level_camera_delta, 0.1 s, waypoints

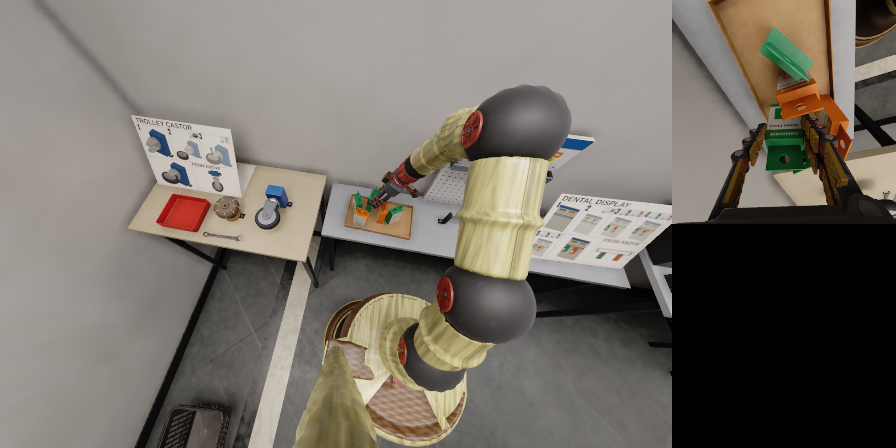R 175 819 512, -30 94 16, -46 0 -89, 55. Base. Camera 941, 0 90 43, 100 0 0

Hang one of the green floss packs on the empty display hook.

R503424497500500500499 B500501500
